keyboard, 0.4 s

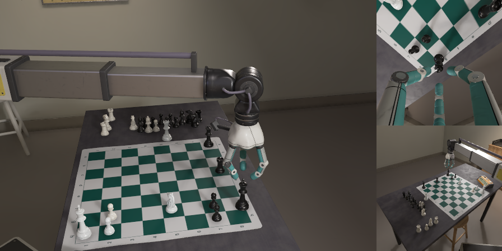R 136 571 868, 0 100 0, 89 0 45, 38, tips 0 -27 147, 23 13 147, -23 13 147. Camera 690, -1 45 90, 100 2 0

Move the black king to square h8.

> f33
